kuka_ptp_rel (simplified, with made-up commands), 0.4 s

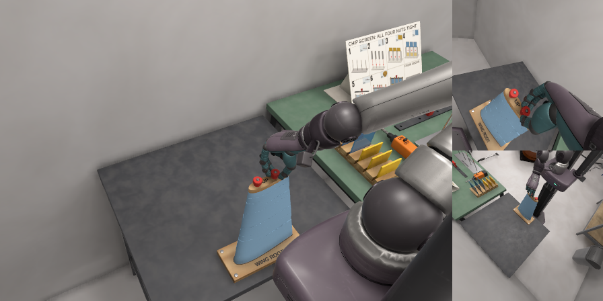R joints 86 47 80 146 73 -20 -125, 354 12 369, -1 0 -100, 89 45 -1, 13, tips 14 31 124, 24 60 125, 6 59 125, -10 40 65, -21 40 58. Torso joints 884. Base. Camera -103 432 1041, 60 -37 -71, -48 -88 4

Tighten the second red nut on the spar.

PTP_REL {A1 -22.66, A2 -0.15, A3 0.66, A4 1.43, A5 2.56, A6 -37.21, A7 51.57}
GRIP(0.0)
SET_thumb({thumb_x 0.9, thumb_y 4.5, thumb_z -1.7})
SET_index({index_x -0.8, index_y -2.2, index_z -0.6})
SET_middle({middle_x 0.3, middle_y -2.8, middle_z -0.7})
SET_ring({ring_x 0.0, ring_y -0.1, ring_z -2.5})
SET_little({little_x 0.8, little_y 1.1, little_z -2.5})
